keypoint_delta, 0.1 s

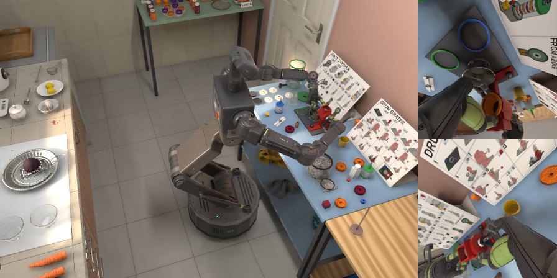R 733 1412 1517, -17 24 96, 68 73 -6, 38, tips 15 20 124, 24 74 125, 6 74 126, -10 40 66, -21 39 60. L 705 1453 1651, 28 3 -96, 25 -97 5, 49, tips 15 -15 124, 24 -80 125, 6 -79 125, -10 -43 56, -22 -42 51. Base. Camera 1569, 0 72 69, 100 0 0

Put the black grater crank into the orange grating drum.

R473472508513541497505533482t500500500i500501500m500500500r500501499l500500500 L500500499492513498510487502t503464490i498520496m500518495r500500500l501500500 B500500500
